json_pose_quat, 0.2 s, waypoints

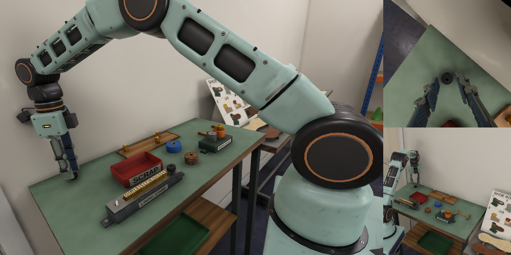R 654 57 37, 0 0 -100, 64 -77 0, 38. Base. Camera 92 330 343, 44 -82 -36, -89 -45 -5
{"arm": {"position": [0.654, 0.057, 0.037], "rotation": [0.000, 0.940, 0.343, -0.002], "gripper": 0.038}, "base": [0.000, 0.000, 0.000]}

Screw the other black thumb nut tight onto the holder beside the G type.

{"arm": {"position": [0.653, 0.057, 0.032], "rotation": [0.002, 0.940, 0.342, 0.000]}}
